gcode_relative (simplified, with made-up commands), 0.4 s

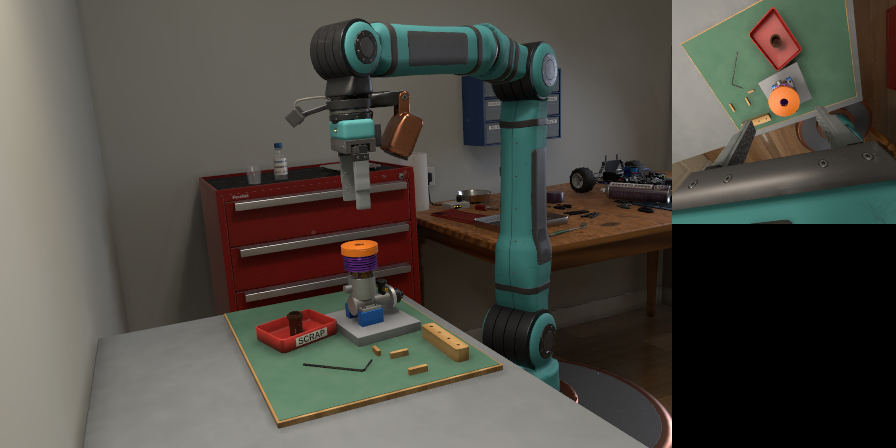R 518 232 230, 0 0 -100, -10 -99 0, 84. Camera 803 1072 372, -28 -94 -20, -95 30 -8

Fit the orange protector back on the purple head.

M2
